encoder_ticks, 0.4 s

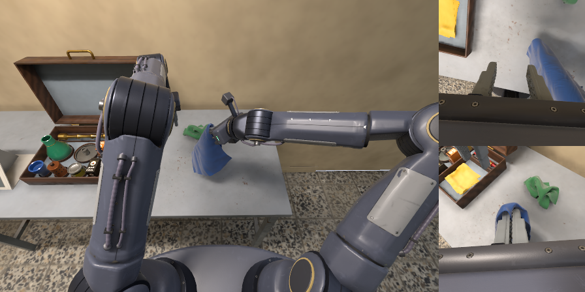R joints 23 42 60 113 88 -28 -133, 509 22 307, 54 55 -64, 71 -70 0, 2. L joints -37 53 -58 71 24 73 -3, 569 188 277, 0 0 -100, 18 -98 0, 44. Torso joints 594. Base. Head 0 52. Camera 49 -1 801, 62 0 -79, 0 -100 0
2308,2524,2734,3337,3044,1730,533,2,1631,2648,1390,2852,2316,2879,2019,44,594,0,0,2048,2048,2635

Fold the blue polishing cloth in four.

2309,2524,2735,3337,3044,1730,532,0,1631,2648,1390,2852,2316,2879,2019,44,594,0,0,2048,2048,2636
